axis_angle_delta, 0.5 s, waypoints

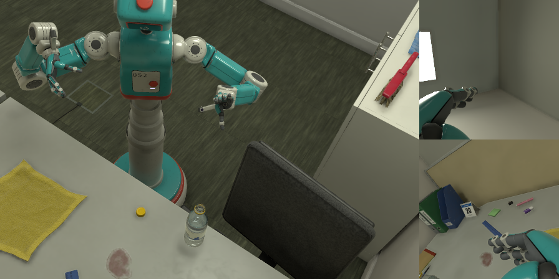R 301 -192 1121, 46 86 -22, 82 -51 -27, 63, tips 10 -8 81, 14 69 82, 3 70 83, -8 70 80, -19 69 68. L 422 191 1135, 100 -6 1, 3 25 -97, 63, tips 10 25 70, 13 -88 71, 3 -88 71, -8 -88 68, -21 -83 54. Camera 1154 13 2029, -59 13 -80, 7 99 11

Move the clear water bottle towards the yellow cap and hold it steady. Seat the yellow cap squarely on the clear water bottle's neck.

right position: 0.0 0.0 0.0; rotation: 0.11 -0.38 0.92 0.1
left position: 5.4 -2.8 -17.0; rotation: -0.84 0.54 0.00 77.9; thumb: 0.0 0.0 -0.1; index: 0.0 -0.1 -0.2; ring: 0.0 0.0 0.0; little: 0.0 0.0 0.0
